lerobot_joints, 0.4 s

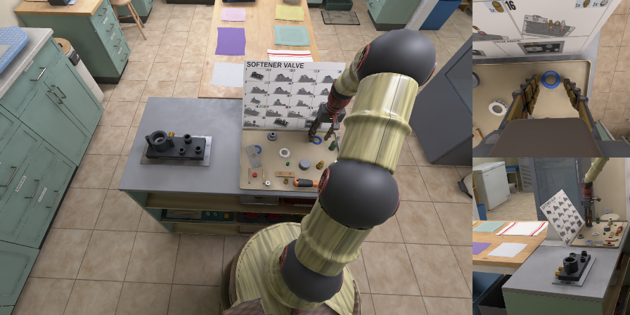R joints 40 27 28 87 0 39 -19, 495 -383 39, -1 1 -100, -36 -93 0, 58. Torso joints 266. Camera 41 165 862, 49 -17 -86, -32 -95 0
{"j1.pos": 39.6, "j2.pos": 26.8, "j3.pos": 27.5, "j4.pos": 86.5, "j5.pos": 0.2, "j6.pos": 39.4, "j7.pos": -18.5, "grip.pos": 44, "t1.pos": 265.6}

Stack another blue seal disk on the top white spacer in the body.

{"j1.pos": 39.5, "j2.pos": 27.9, "j3.pos": 28.1, "j4.pos": 86.1, "j5.pos": 0.2, "j6.pos": 38.2, "j7.pos": -18.4, "grip.pos": 44, "t1.pos": 265.5}
